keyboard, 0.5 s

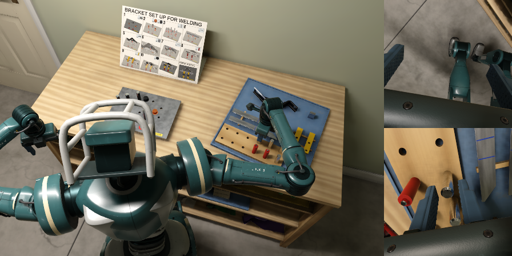R 306 1122 687, 0 100 0, 46 0 89, 28. L -531 1044 581, 0 100 0, 96 0 29, 110. Base. Camera 1200, 1 84 54, 100 -1 0

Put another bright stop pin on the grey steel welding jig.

R> a1 f9 x28
